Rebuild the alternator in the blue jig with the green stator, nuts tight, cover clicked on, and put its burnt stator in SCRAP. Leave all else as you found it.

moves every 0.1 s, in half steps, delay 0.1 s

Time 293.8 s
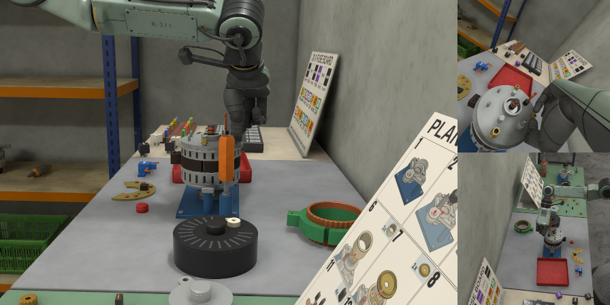C514 R507546467501600505519495598004t522540629i524574630m508552590r487549580e421474440

Rt500502500i500495500
Rt500502500i500495500
Rt500499500i500500499
Rt501501498i501499498m500500499r500500499
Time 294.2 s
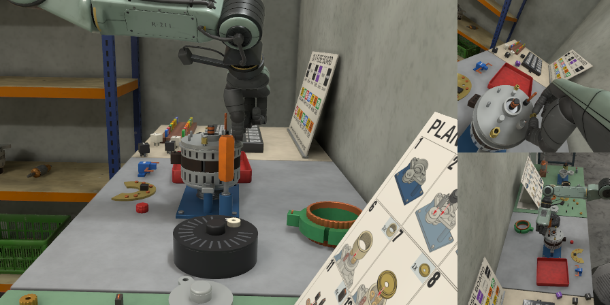C514 R507546467501600505519495598000t522543629i524569631m508552589r487549580e421474440

Rt501504497i501497497m500500496r500500496
Rt501505497i501495498
Ri500496499m500500496r500500496
Ri500495499m500500496r500500497
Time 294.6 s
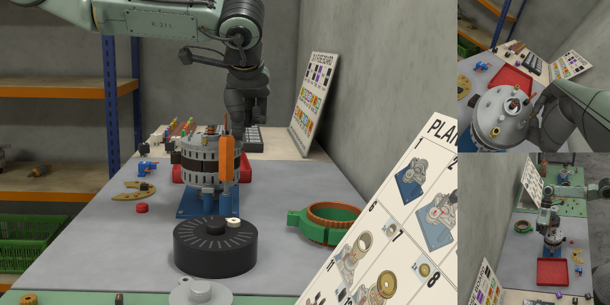C514 R507546467501600505519495598000t522544627i525569629m508552586r487549576e421474440

Rm500500496r500500497
Rt501505499i501495498m500500496r500501497
Rm500500496r500501497
hold
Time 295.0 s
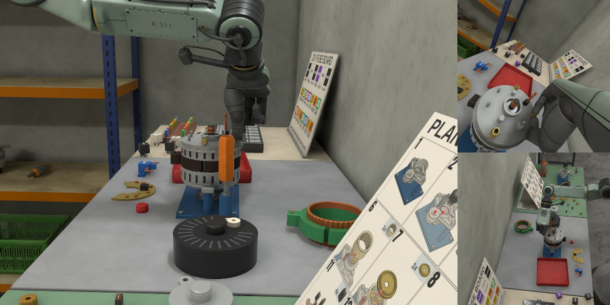C514 R507546467501600505519495598000t522543628i525568630m508552581r487549572e421474440

R500494500t500504498m500500497r500501497
R500486500i501496498m500501497
R500482500t500503498r500501498
R498482500t500503499m500501499r500501499
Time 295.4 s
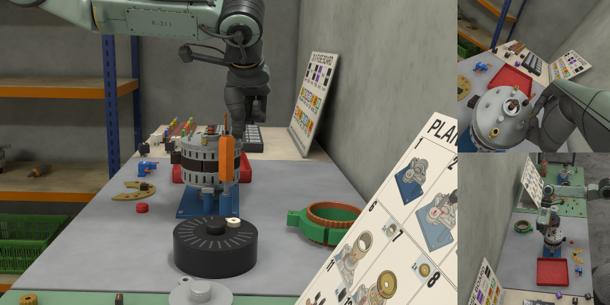C514 R507545467501600505519495598000t522544628i525568630m508553577r487550569e421474440

R498482500m500501501
R500482500i500497498m500500501r500500501
R500472500i500497499
R498462500m500500501
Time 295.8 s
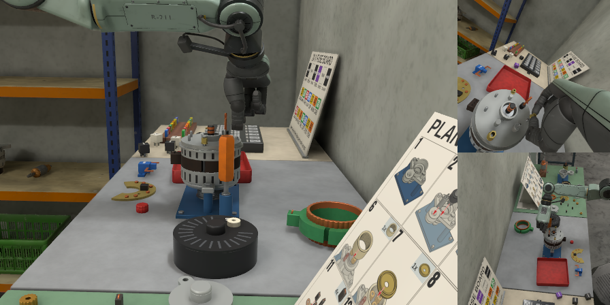C514 R507541467501600505519495598000t522543628i525568630m508554577r487551568e420475440

R488454498t501503499
R471456492r500500501
R442472483
R417490476
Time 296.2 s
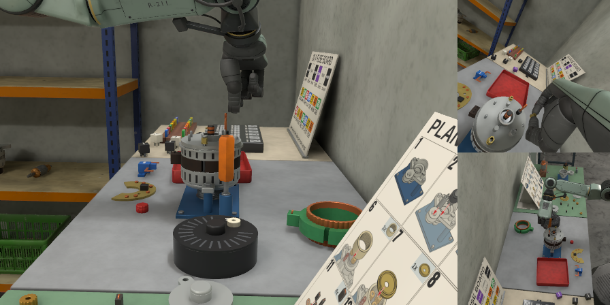C514 R504531466502600505519495598000t522543628i524568631m508554578r487551569e417478440

R404504471
R400514471
R404534471
R414554473
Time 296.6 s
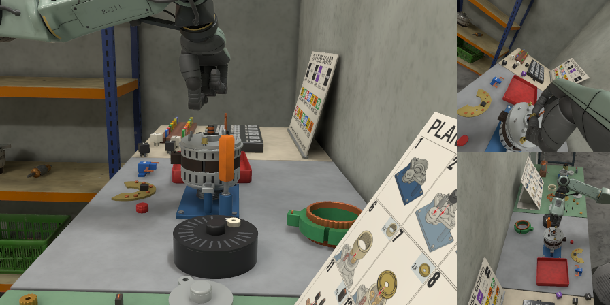C514 R484531460502600505519495598000t522543628i524568631m508554578r487551570e398489440

R425574477
R436584482500502502500
R442590483
R442590483
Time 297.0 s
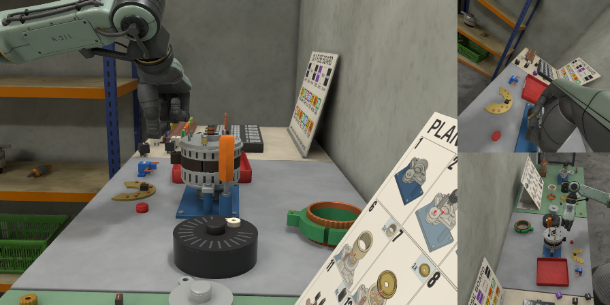C514 R467546455502600505520494598000t522543628i524568631m508554578r487551570e382495440

R442588483
R444586483
R452578487
R460566488
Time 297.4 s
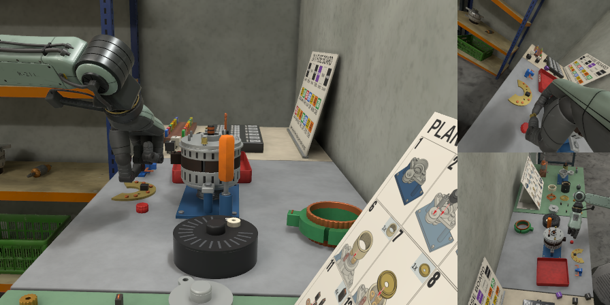C514 R454565451501600506520494598000t522543628i524568631m508554578r487551570e372497442

R469548490
R481532494
R492520498
R498514500
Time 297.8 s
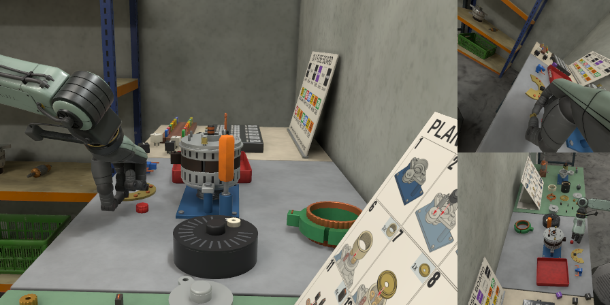C514 R448577449501600505520494598000t522543628i524568631m508554578r487551570e368497442

R500512500
R500510500
hold
R500500500
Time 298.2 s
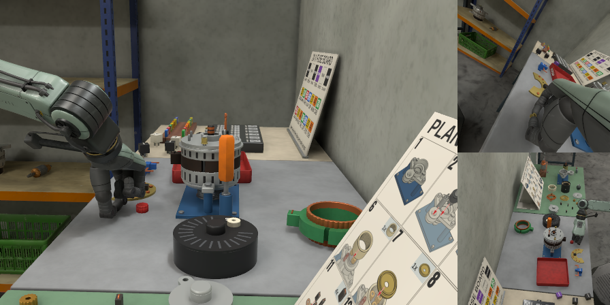C514 R447580449501600505520495598000t522543628i524568631m508554578r487551570e369497442

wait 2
Rt500501500i500498499
Rt500501500i500499500
Rt500499500i500501500
hold
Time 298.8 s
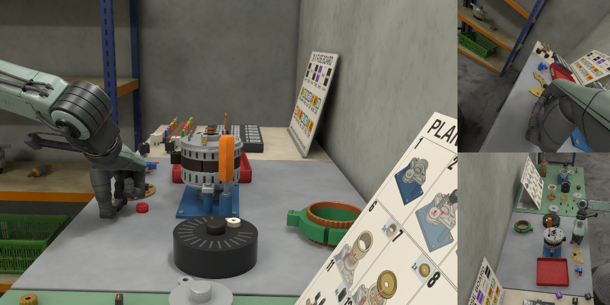C514 R447580449501600505520495598000t522543629i524568631m508554578r487551570e369497442

Rt500499500i500501500
Rt500498500i500502500
Rt500494500i499506500
Rt500493500i499507500m500499506r500498505
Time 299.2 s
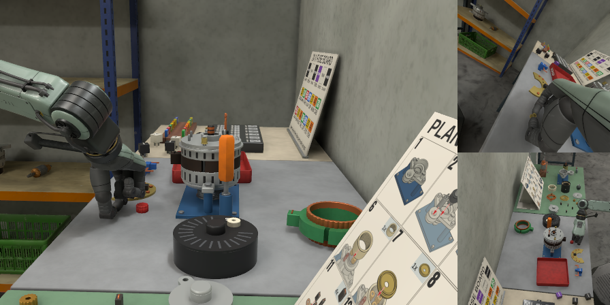C514 R447580449501600505520495598001t522542629i524570631m508554578r487551570e368497442

Rt500494500i499504500m500500507r500498507
Rm500500507r500499506
Rm500499507r500499506
Rt500501500i500498499r500499503
